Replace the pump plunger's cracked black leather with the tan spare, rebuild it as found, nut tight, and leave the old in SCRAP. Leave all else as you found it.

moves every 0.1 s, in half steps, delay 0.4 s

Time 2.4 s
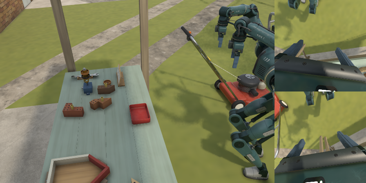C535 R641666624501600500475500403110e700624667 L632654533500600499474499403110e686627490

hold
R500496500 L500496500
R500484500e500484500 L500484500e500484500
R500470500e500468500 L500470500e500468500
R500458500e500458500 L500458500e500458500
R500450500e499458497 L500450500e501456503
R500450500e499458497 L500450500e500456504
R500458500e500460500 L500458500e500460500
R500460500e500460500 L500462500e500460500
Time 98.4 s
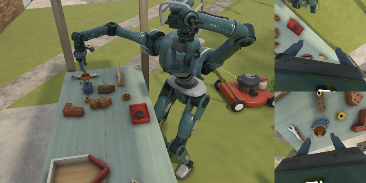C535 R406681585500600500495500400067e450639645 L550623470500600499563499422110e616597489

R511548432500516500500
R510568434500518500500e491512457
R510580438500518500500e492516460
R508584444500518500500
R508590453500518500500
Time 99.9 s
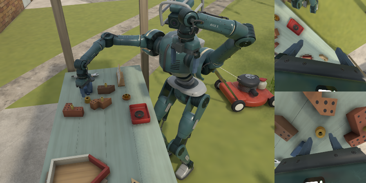C535 R412715552500600500461500408056e446648618 L550623470500600499563499422110e616597489

R500522500
R497542501
R497548501
R500540500
R500524500
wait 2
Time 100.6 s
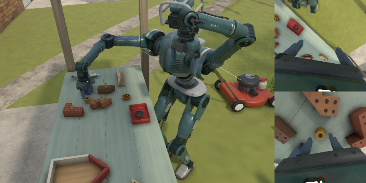C535 R412718552500600500461500408056e445651618 L550623470500600499563499422110e616597489

R500498500500500500477
hold
hold
hold
hold
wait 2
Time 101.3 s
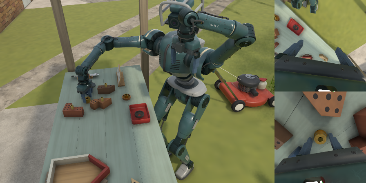C535 R411725552500600500461500408056e445654617 L550623470500600499563499422110e616597489

hold
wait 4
R500478500
R500452500e501474503
R501424503499494502500e503458511
R499408509500490500500
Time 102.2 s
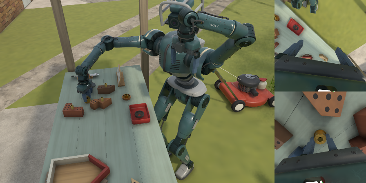C535 R411725552500600500461500408038e445654617 L550623470500600499563499422110e616597489

R498400518500486500500
R496400526500482500500
R495402535500482500500
R496406542501482498500
R493412550500482500500
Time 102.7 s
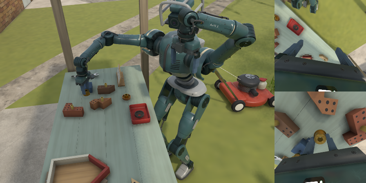C535 R411708553500600500466500406038e446646619 L550623470500600499563499422110e616597489

R491418560502482501500
R489426571502480501500
R488438577500482500500
R489466575501486498500
R491492565501490498500e511500544
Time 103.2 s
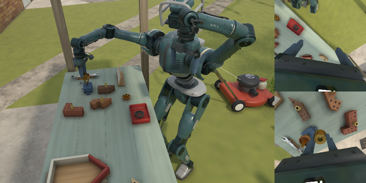C535 R409683565500600499483499401038e448637628 L550623470500600499563499422110e616597489

R493516542
R496526521
R499520506
R500506500
hold
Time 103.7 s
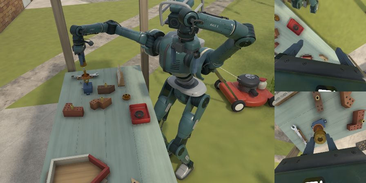C535 R406673584500600500497500400038e451635641 L550623470500600499563499422110e616597489

hold
hold
R500512500
R498526499
R497532501
R499530502
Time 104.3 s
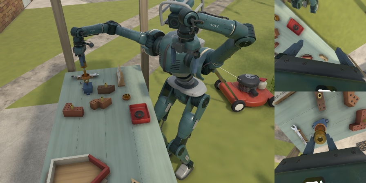C535 R406676585500600500497500400038e451636644 L550623470500600499563499422110e616597489

R502532501
R501536498
R500540500
R500542500
R500540500
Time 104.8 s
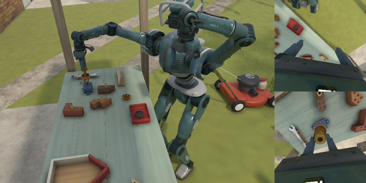C535 R406684585500600500496500400038e451639645 L550623470500600499563499422110e616597489

R500534500
R500520500
R500506500500500500513
hold
hold
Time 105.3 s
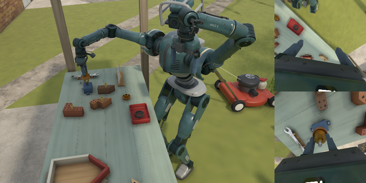C535 R406695585500600500496500400038e450643646 L550623470500600499563499422110e616597489

hold
hold
hold
R500478500
R500452500
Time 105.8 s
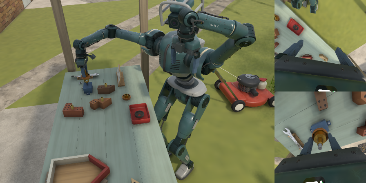C535 R406697585500600500496500400051e450644646 L550623470500600499563499422110e616597489

R503430499e504468493
R503418499502500501523e505466491
R508406498e504466486
R515400495500500500500e507464485
R529402487
R546412482
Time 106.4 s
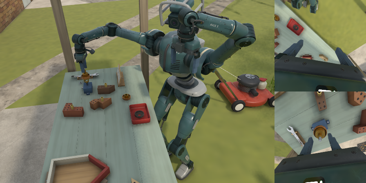C535 R406687585500600500496500400051e450640645 L550623470500600499563499422110e616597489

R568436474
R584464467
R592498465
R592524465e504498512
R589544465
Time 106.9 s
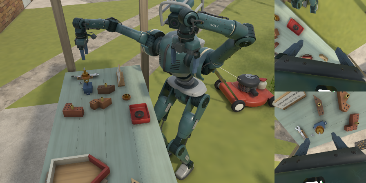C535 R414660582499600500496500400074e452631642 L550623470500600499563499422110e616597489

R586554466
R581564467
R577570470
R573574472
R571576473e492508483
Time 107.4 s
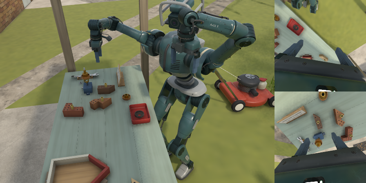C535 R439664573499600501497501400074e453629644 L550623470500600499563499422110e616597489

R566580472498500499500e491508476
R562582475e489512468
R559586477e487518464
R555588480e487520459
R548588483
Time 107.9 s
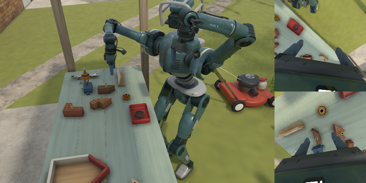C535 R459683565499600501496501400074e451632640 L550623470500600499563499422110e616597489

R537582485
R524566491
R512546496
R504524498
hold
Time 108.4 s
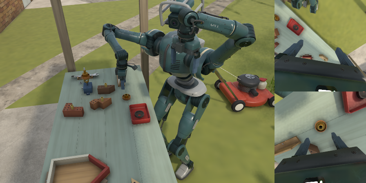C535 R474707560500600500496500400074e448637630 L550623470500600499563499422110e616597489

hold
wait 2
R498516499
R498534499
R500546500
R500548500e496514491
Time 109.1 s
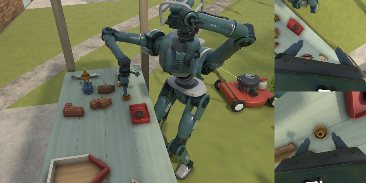C535 R476715559500600500496500400074e447642625 L550623470500600499563499422110e616597489

R500542500
R500530500
R500516500
hold
hold
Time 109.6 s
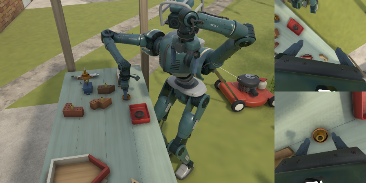C535 R476724559500600500496500400074e446645623 L550623470500600499563499422110e616597489

R500500500500500500478
hold
hold
hold
hold
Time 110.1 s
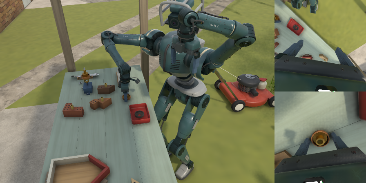C535 R476728559500600500496500400074e446647622 L550623470500600499563499422110e616597489

hold
hold
hold
R497478501
R493452503
R479430508
